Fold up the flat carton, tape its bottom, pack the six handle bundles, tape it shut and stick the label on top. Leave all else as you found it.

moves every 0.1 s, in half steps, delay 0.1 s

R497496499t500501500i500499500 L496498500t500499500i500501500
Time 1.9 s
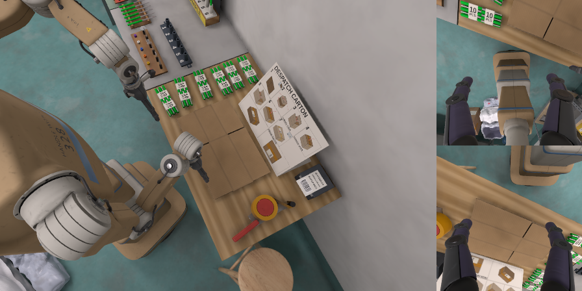C569 R482734316500600500427500568126t500426646i500574647e441696265 L436707367500600500573500432126t500575646i500426647e394614391

Rt500512500i500488500 L491502509500492500500t500488500i500512500
L484506523500478500500i500512500
Rt500510499i500490499 L475512541500462500500t500489500i500511500
Rt500507499i500490499 L467518556500448500500t500493500i500511500
Rt500506500i500489500 L463522562500442500500t500494500i500511500
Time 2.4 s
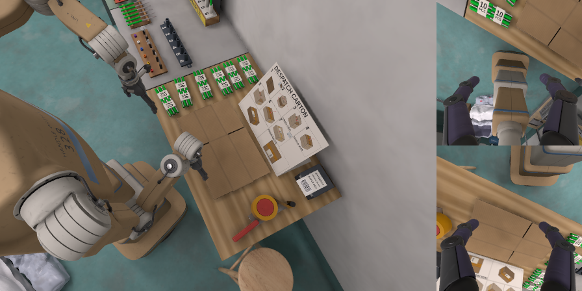C569 R482734316500600500427500568105t500439646i500560647e441696265 L432710373500600500586500448105t500561646i500439647e391615395

Rt500506500i500488500 L465524561500442500500t500495500i500511500
R497498499t500506500i500488500 L465522561502442499500t500494500i500511500
Rt500507500i500488500 L463522562502440499500t500493500i500511500
Rt500508500i500495500 L462522560500442500500t500492500i500511500
Rt500508500i500495500 L463522562500442500500t500492500i500511500
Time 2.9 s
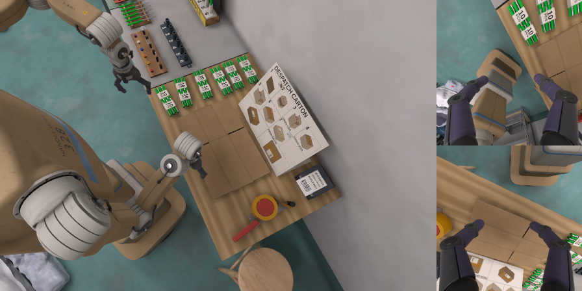C569 R482734316500600500427500568077t500449646i500543647e441696265 L423716390500600500600500500078t500551646i500456647e380622407

Rt500508500i500496500 L464522564500440500500t500492500i500505500
Rt500508500 L465522561500440500500t500492500i500505500
Rt500501500i500492499 L466522559502442499500t500493500i500504500
Rt500514498i500474494 L465522561502442499500t500500499i500502499
Rt500508499i500490499 L465522561500442500500t500490498i500517496
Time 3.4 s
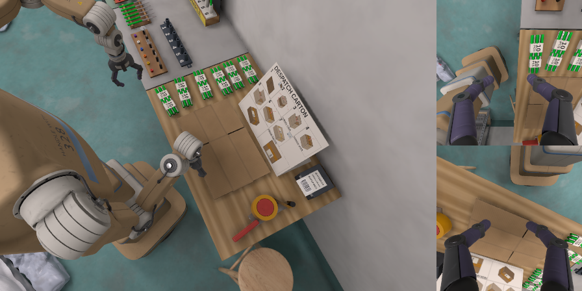C569 R482734316500600500427500568060t500459646i500535646e441696265 L414723407500600500585500552057t500539646i500466647e369628415

Rt500501500i500507501 L468520558500444500500t500495500i500501500
Ri500515503 L473516546501454502500
Rt500495501 L480510532503468501500t500500501
L488504517502480499500
hold
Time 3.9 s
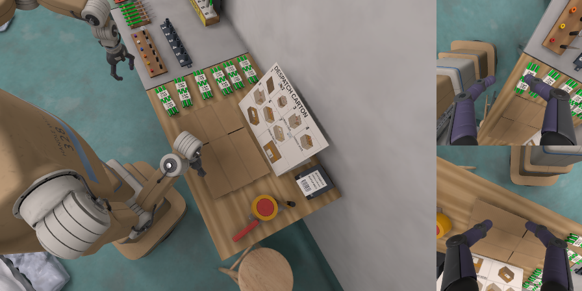C569 R482734316500600500427500568058t500462646i500537647e441696265 L407728420500600500557500582049t500534646i500468647e361632419

hold
hold
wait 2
R498496496 L498494496
L497494495
hold
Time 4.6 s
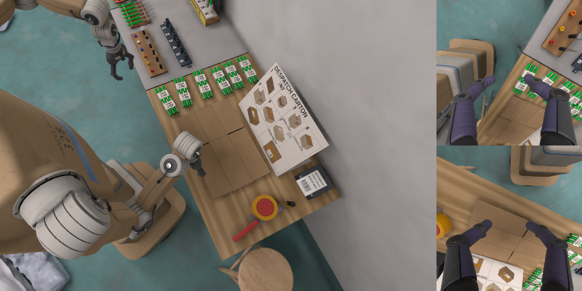C569 R482734316500600500427500568060t500461646i500537647e441696265 L407728420500600500556500583050t500534646i500467647e360632419

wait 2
R500496500
R503494512503496496500
R512492534506490490500
R521486561511486481500
R525478588516478474500
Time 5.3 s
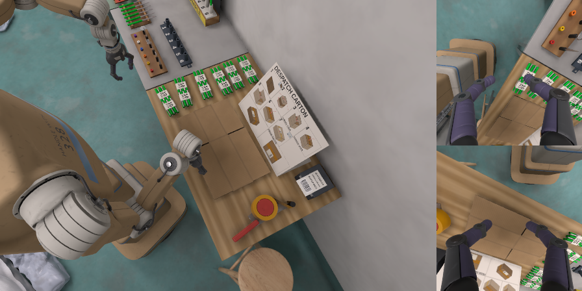C569 R483733319503600502424501566060t500461646i500537647e442695266 L407728419500600500556500583050t500534646i500467647e360632419

R526470609521472470500
R522462629526466465500
R515454646530458461500
R504450656533452458500
R491450656533448458500
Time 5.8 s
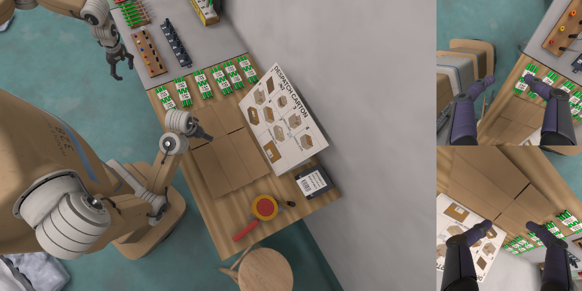C569 R489725351527593525411514544060t500461646i500537647e454692274 L407728420500600500556500583050t500534646i500467647e360632419

R477454646529442459500
R470466630526438461500e566452539
R466484610520436464500e570444535
R474504579513436467500e570436531
R489524550504436471500e568428525
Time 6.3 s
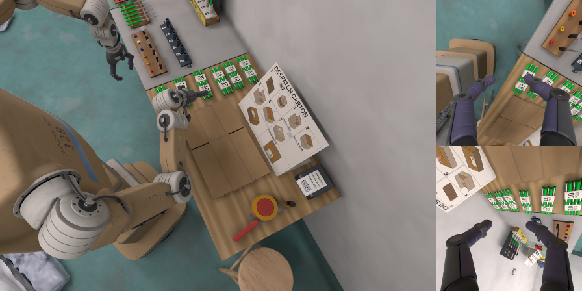C569 R484716389534571562410543502060t500461646i500538647e472679285 L407728420500600500556500583050t500534646i500467647e360632419

R495546522491432478500e562422528
R492566493478430486500e548422535
R491576462463430493500e534420543
R503570432453438500500e523422542
R526552407448452503500e515426544
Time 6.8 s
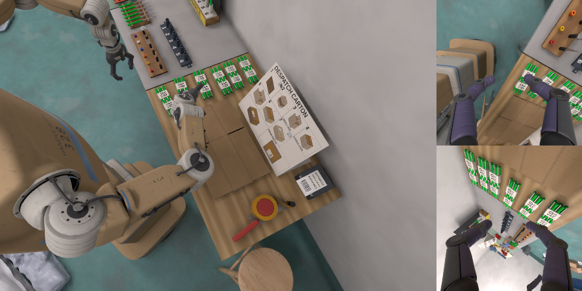C569 R480730394507575566434553447060t500461646i500538647e486660294 L407728420500600500556500583050t500534646i500467647e360632419

R552528393444466505500e508428540
R569500394447482506500e500430538
R574478400454494507500e498438532
R574460409461502506500e497446526
R560454422467508505500e494456525
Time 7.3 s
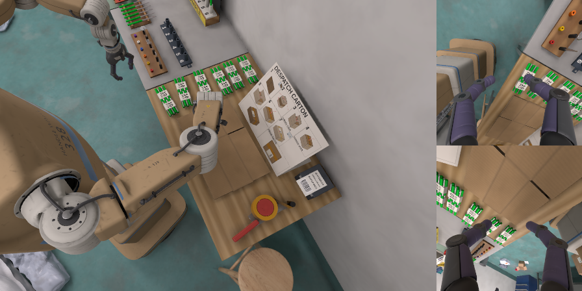C569 R494737368490596528451520415060t500461646i500538647e490642301 L407728420500600500556500583050t500534646i500467647e359632419

R548454439473510504500
R535458457481510502500
R519470471487506502500
R507484481
hold
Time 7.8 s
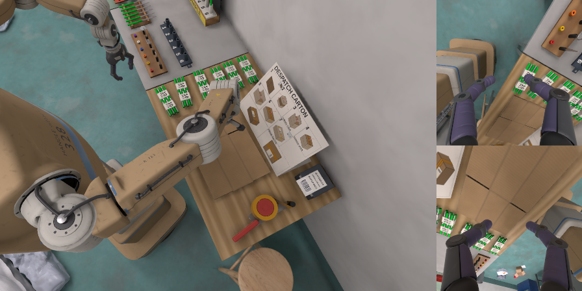C569 R506727354488599509445501417060t500461646i500538647e490634304 L407728420500600500556500583050t500534646i500467647e359632419

hold
hold
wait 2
R493496495
R492496493
hold
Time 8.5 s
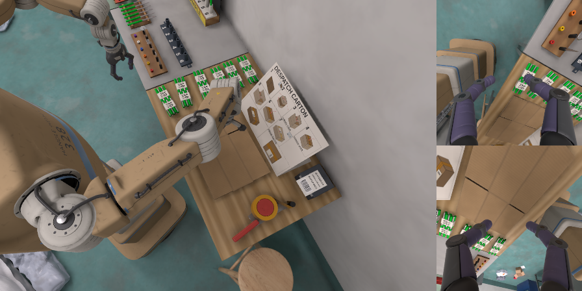C569 R507727354488599508445500417060t500461646i500538647e490633304 L407728420500600500556500583050t500534646i500467647e359632419

hold
hold
B501500498
B504501489
B510502476
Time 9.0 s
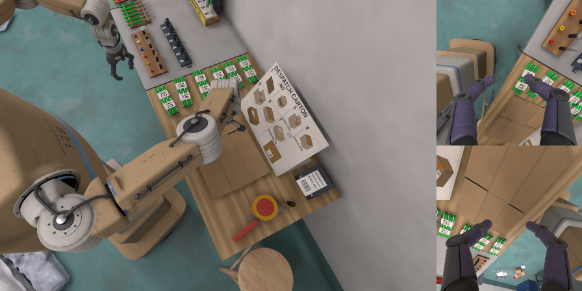C569 R507727353488599508444500417060t500461646i500538647e491633303 L408728420500600500556500583050t500534646i500467647e360632419

B516503462
B521503449
B524504439
B527504432
B530504426
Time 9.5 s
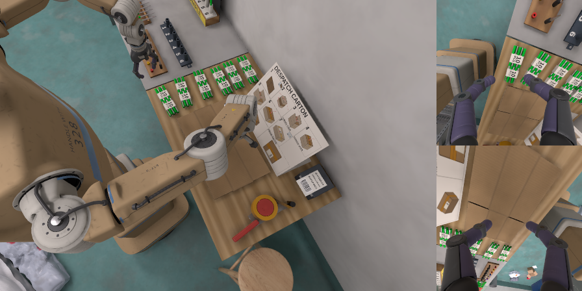C569 R520727339490599509431500428060t500461646i500538647e495633294 L434728422500600500570500572050t500534646i500467647e384632428

B532504423
B530504426
B528504432
B525504439
B520504449
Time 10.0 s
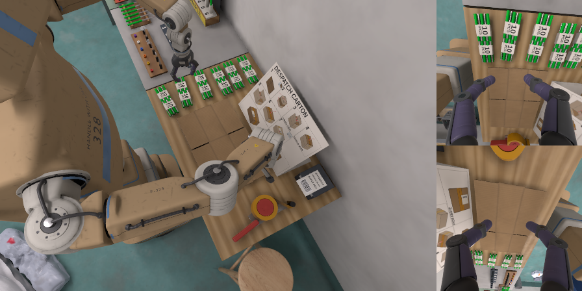C569 R535727313493599512414500449060t500461646i500538647e499633275 L475728415500600500586500551050t500534646i500467647e428632435

B515503460
B510502474
hold
hold
hold
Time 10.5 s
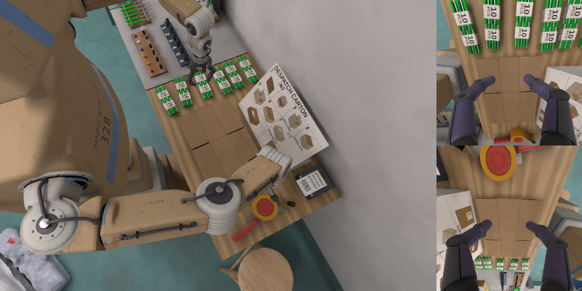C569 R539727302494599513409500458060t500461646i500538647e499633266 L489728410500600500591500542050t500534646i500467647e448632435

hold
hold
hold
hold
hold
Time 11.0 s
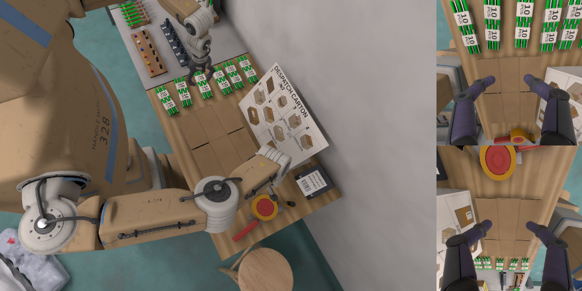C569 R539727302494599513409500458060t500461646i500538647e499633267 L488728410500600500591500542050t500534646i500467647e448632435

hold
R495502498e498510510 L497504499e502512495
R495514498e499522512 L497516499e501530497
R495528498e498536510 L497528499e501544497
R495540498e498548510 L497540499e501554497
R495548498e497554512 L497548499e500562496
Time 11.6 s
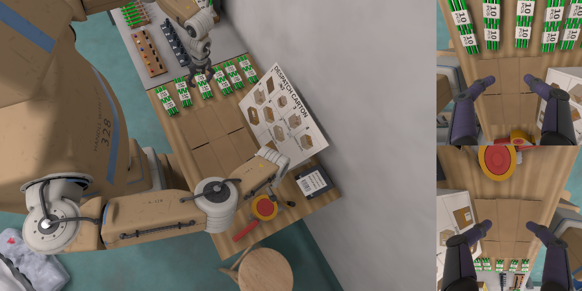C569 R538731302494599513409500458060t500461646i500538647e499637267 L488732410500600500591500542050t500534646i500467647e447638435

R495554498e496558515 L497554499e501564493
R495546498e497552512 L497546499e502556495
R495540498e498548510 L497540499e503550496
R495540498e498548510 L497542499e501552497
R495542498e499548507 L495544498e502552495
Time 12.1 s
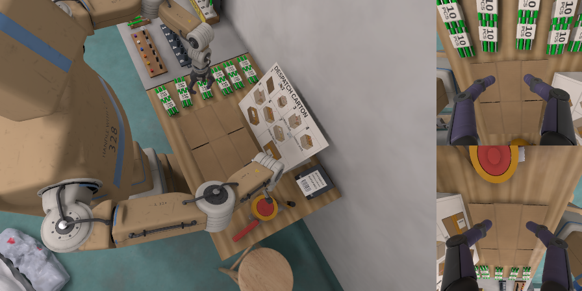C569 R538744302494599513409500458060t500461646i500538647e499650268 L489745410500600500591500542050t500534646i500467647e447653435

R495540498e499546507 L497540499e503550496
R494538496e499546507 L497538499e503550496
R495536498e499544507 L497538499e503546496
R495540498e499548507 L497540499e503550496
R495542498e499548507 L497540499e503554496
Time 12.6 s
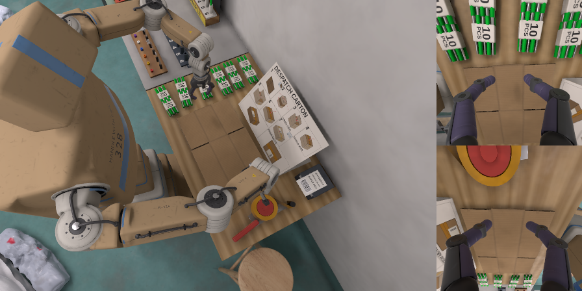C569 R538756302494599513409500458060t500461646i500538647e499662268 L488757410500600500591500542050t500534646i500467647e446666435

R495540498e499546507 L497540499e503552496
R496530497e502540504 L498530496e503544496
R496518497e503530501 L497520499e502536499
Re500516504 Le501522497
R493498499
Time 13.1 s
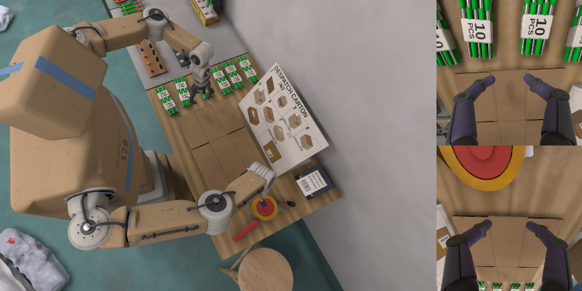C569 R539765302494599513409500458060t500461646i500538647e500672267 L488767410500600500591500542050t500534646i500467647e446678436

hold
hold
hold
R497500504500498500500 L495500503500498500500
R498500510 L492500506
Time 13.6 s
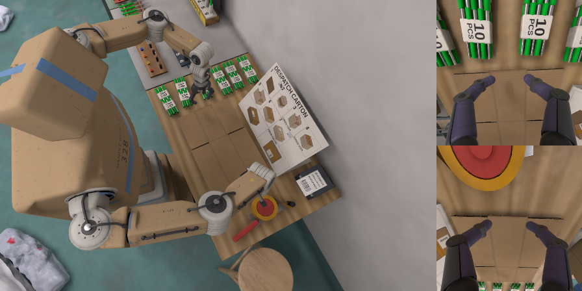C569 R538765302494599513409500458060t500461646i500538647e500672267 L488767410500600500591500542050t500534646i500467647e446679436

L492500506500498500500e504496498
Le504494498
hold
hold
R495496498
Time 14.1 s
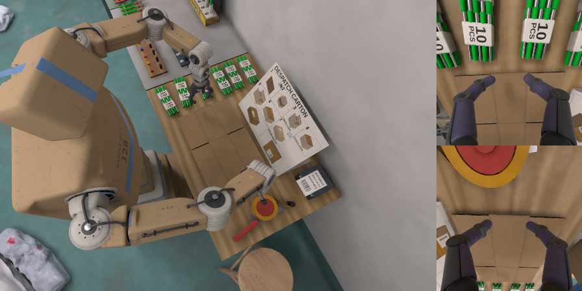C569 R539766303494599513410500457060t500461646i500538647e499673269 L487767411500600500590500543050t500534646i500467647e445679437

hold
R495508498 L496508497
R495530498 L496526497e509506487
R495546498 L498540496e511510481
R496548497 L499544498
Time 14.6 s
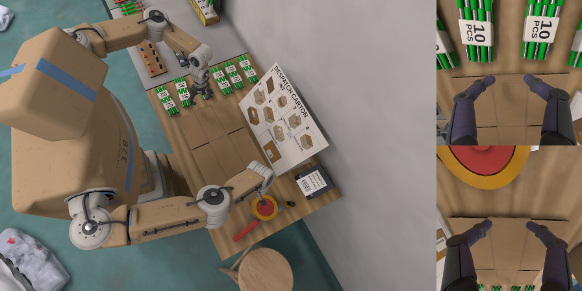C569 R539770303493599513410500457060t500461646i500538647e498675271 L487771411500600500590500543050t500534646i500467647e446679436

R495542498 L496542497500500500500
R494532501 L498536496
R492520506 L502524490
R489508510 L504510485
R488498508 L503492488499500498500
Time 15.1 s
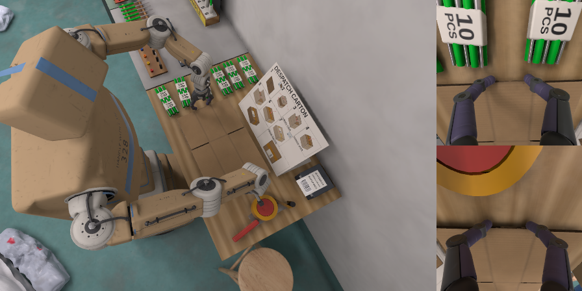C569 R538780305493599513410499457060t500461646i500538647e494685279 L488781410500600500590500543050t500534646i500467647e447684432

R489496505502500499500 L500478491496500497500
R489496505 L501464493491500495500
R487496506505498502500 L501456493488500494500
R486496509 L499450494488502494500
R486496511505500502500 L500444491488500494500t500499500
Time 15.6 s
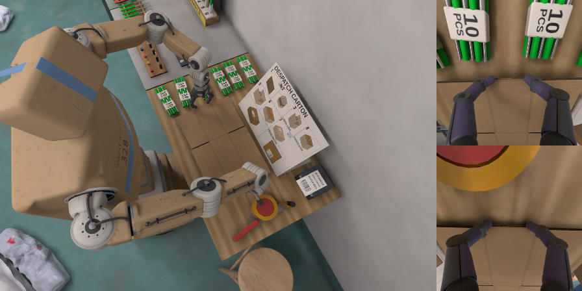C569 R538780305494599514410500457060t500461646i500538647e494685279 L488774409502600495590500543050t500534646i500467647e445682435

R486496513506500504500i500501500 L502436490485500492500
R485496514508498503500 L505424487480502492500t500499499
R483494519508498503500 L507418481478502491500
R482494522 L509416473478500491500
R481494525506498504500 L513418467477500489500
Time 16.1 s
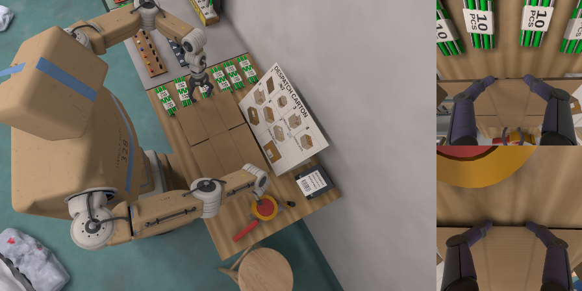C569 R538781307492598517409500458060t500461646i500538647e494685279 L488757409508598482590500543050t500533645i500466647e438674445

R481494525508498503500 L514420464477500489500
R482494522 L515424462478500491500i500501500
R483496519505498502500 L517428456480500490500
R485496519506498504500 L520434450480500490500t500499501
R485496516t500501500 L522440445480500490500
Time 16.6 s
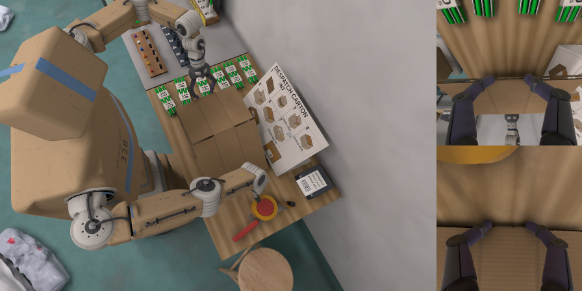C569 R536781310490597520410500457060t500461646i500538646e493686279 L492737401516592465590500543050t500534645i500467646e434668450

R486494513505500502500 L524446440480500490500t500497500i500505500
R489494510505500502500 L525454437480500490500t500493499i500512499e515494490
R490494507507498501500 L526460434480500490500t500490498i500516498
R492496506507498501500i500501500 L527464432480500492500i500513498
R494496505508498503500 L530468428480500492500t500498500i500505500
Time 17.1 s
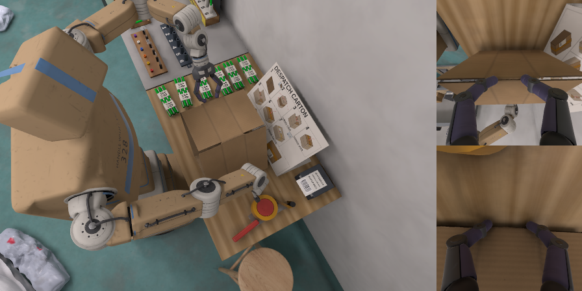C569 R535780312489597524409500458060t500462646i500538647e493686279 L499723386524583449590500543034t500527645i500475644e436666449

R493494503506498504500i500500501 L530472428482500491500t500503501i500498502
R492494502508498503500i500499500 L530476428482500491500t500505501i500495502
R492494502508498503500 L531480425482500491500t500506501i500494502
L527486432485504487500i500494502
R493496499504498500500 L523488442493512481500t500505501i500490502
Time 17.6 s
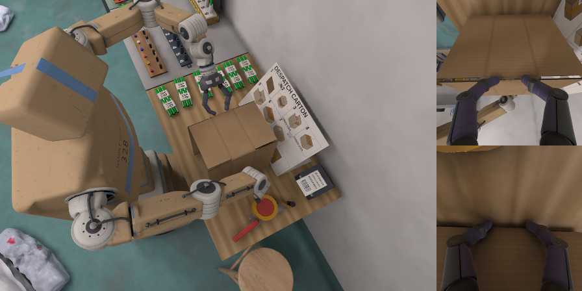C569 R535781312486595529410500457060t500461646i500538647e493687278 L508717367529572437591500542038t500529645i500475645e442669443

R493496499504500500500 L516490455507526472500t500505501i500490501
R492494497503500501500 L508494471520540464500t500503501i500491501
L505500482528550457500
L503504488530554457500
L503504488530554457500
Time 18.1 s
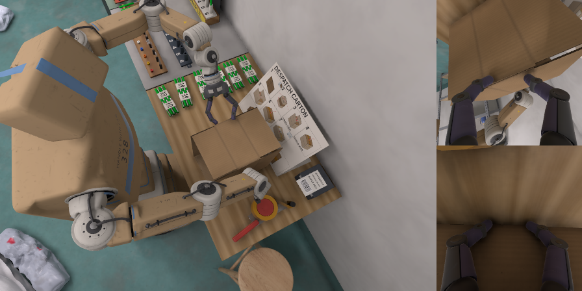C569 R535780312485594531410500457060t500462646i500538646e493688277 L512716359529572437595469509054t500534646i500463647e447667437

L503504488531554458500i500501500
L502506490528552462500
L502508490524546466500i500503500
R495496498 L500512491518536473500
L499516494515528480500i500504500
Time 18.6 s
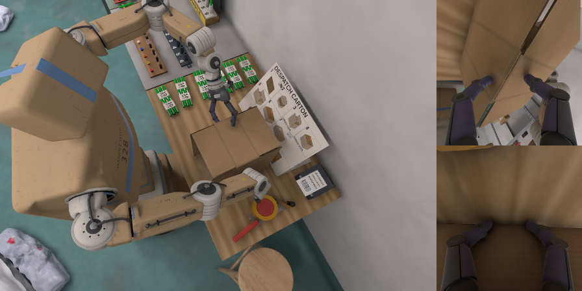C569 R535780312485594531410500457060t500462646i500538646e493688277 L513719356527578443572444458054t500534646i500463647e451661431

L499514498510518489500i500504499
Rt500499500 L497510499
Lt500496500i500501500
hold
Lt500494499
Lt500493499
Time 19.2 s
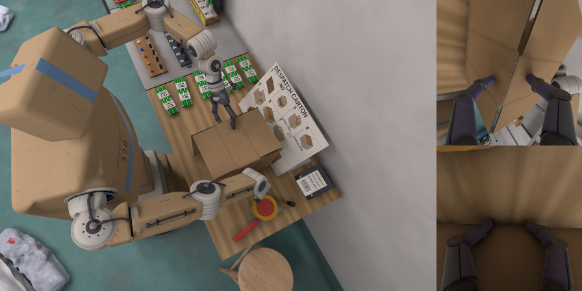C569 R535781312485594531410500457060t500461646i500538646e493688278 L514721356527578444562441448054t500537646i500467647e452660430

Lt500493499
R495494498 Lt500493500
Lt500493500
Lt500492500
Lt500492499
Lt500492499
R496492495502500499500t500506500i500494500 Lt500492499
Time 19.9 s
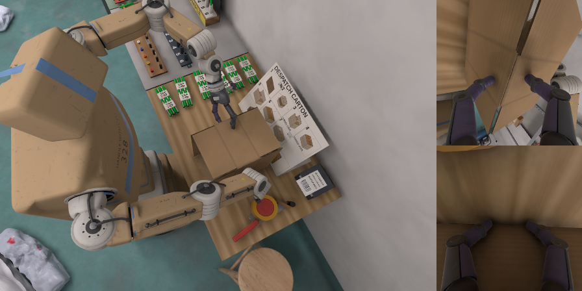C569 R535780312485594531410500457060t500461646i500538646e493688278 L514720356527578444562441448052t500535646i500467647e452660430

R497472484505498497500t500512500i500488500 Lt500492499
R497446470511492495500t500512500i500488500 Li500501499
R493412463515482490500t500512500i500488500 Lt500491499
R491386458516476488500t500511500i500488500
R487372460518472487500t500513496i500481494 L493508499
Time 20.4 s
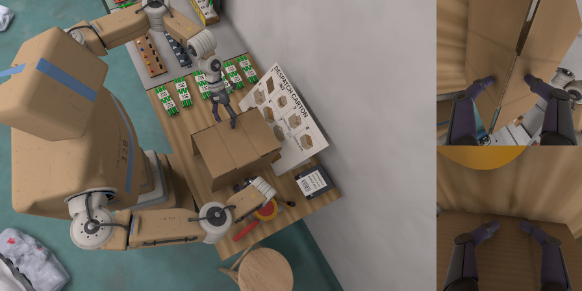C569 R535767307488592537414509450031t500476646i500524647e499680261 L514720356527578444562441448051t500534646i500466646e452660430

R481376469516470488500t500504500i500496500
R475380476515468486500t500508497i500489496 Li500502500
R473380480515466484500t500517493i500478490
R468376484514462482500t500503499i500495499 Lt500491499
R463380493513460481500t500492504i500511505
